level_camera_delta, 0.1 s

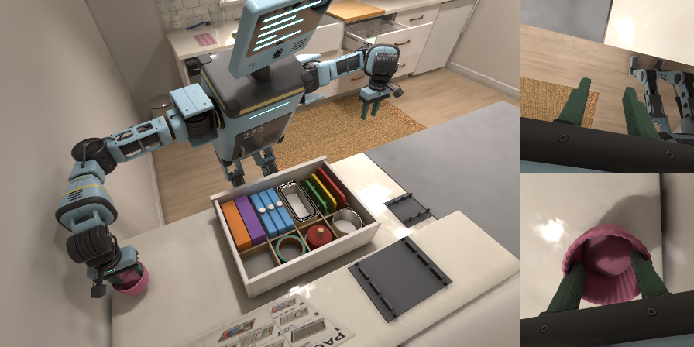R -427 721 275, 0 100 0, -92 0 -39, 55. L 412 606 872, 0 100 0, -92 0 -40, 41. Base. Camera 802, -4 73 68, 100 6 0

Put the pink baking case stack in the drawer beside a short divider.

R551479506500500500502 L500500500 B500500500
